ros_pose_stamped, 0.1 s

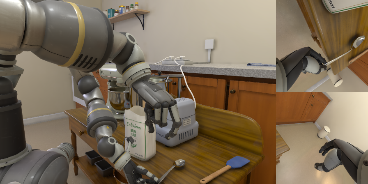R 661 -239 252, 0 0 -100, 87 -50 0, 32, tips 12 17 104, 20 62 105, 5 62 105, -8 34 55, -18 33 50. L 652 -80 8, 92 -38 2, -7 -10 99, 0, tips 13 -34 104, 21 -44 106, 5 -44 104, -8 -33 50, -18 -34 44. Camera 661 -622 408, -12 98 -18, 99 12 -1
right_pose: {position: {x: 0.6611, y: -0.2394, z: 0.2516}, orientation: {x: 0.866, y: 0.500, z: -0.003, w: 0.000}}
right_gripper: {position: 0.0317}
right_thumb: {thumb_x: 0.0124, thumb_y: 0.0173, thumb_z: 0.1045}
right_index: {index_x: 0.0201, index_y: 0.0616, index_z: 0.1050}
right_middle: {middle_x: 0.0052, middle_y: 0.0617, middle_z: 0.1052}
right_ring: {ring_x: -0.0081, ring_y: 0.0340, ring_z: 0.0550}
right_little: {little_x: -0.0183, little_y: 0.0332, little_z: 0.0503}
left_pose: {position: {x: 0.6522, y: -0.0804, z: 0.0085}, orientation: {x: 0.603, y: 0.354, z: 0.431, w: 0.570}}
left_gripper: {position: 0.0000}
left_thumb: {thumb_x: 0.0130, thumb_y: -0.0345, thumb_z: 0.1043}
left_index: {index_x: 0.0210, index_y: -0.0440, index_z: 0.1055}
left_middle: {middle_x: 0.0051, middle_y: -0.0437, middle_z: 0.1041}
left_ring: {ring_x: -0.0080, ring_y: -0.0333, ring_z: 0.0496}
left_little: {little_x: -0.0179, little_y: -0.0336, little_z: 0.0445}

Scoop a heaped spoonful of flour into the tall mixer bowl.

right_pose: {position: {x: 0.6610, y: -0.2395, z: 0.2515}, orientation: {x: 0.866, y: 0.500, z: -0.003, w: 0.000}}
right_gripper: {position: 0.0318}
right_thumb: {thumb_x: 0.0130, thumb_y: 0.0183, thumb_z: 0.1044}
right_index: {index_x: 0.0201, index_y: 0.0617, index_z: 0.1050}
right_middle: {middle_x: 0.0052, middle_y: 0.0624, middle_z: 0.1050}
right_ring: {ring_x: -0.0081, ring_y: 0.0340, ring_z: 0.0551}
right_little: {little_x: -0.0182, little_y: 0.0332, little_z: 0.0504}
left_pose: {position: {x: 0.6522, y: -0.0804, z: 0.0206}, orientation: {x: 0.601, y: 0.353, z: 0.432, w: 0.572}}
left_thumb: {thumb_x: 0.0156, thumb_y: -0.0552, thumb_z: 0.0949}
left_index: {index_x: 0.0172, index_y: -0.0327, index_z: 0.1006}
left_middle: {middle_x: 0.0041, middle_y: -0.0368, middle_z: 0.0997}
left_ring: {ring_x: -0.0080, ring_y: -0.0343, ring_z: 0.0476}
left_little: {little_x: -0.0176, little_y: -0.0338, little_z: 0.0441}
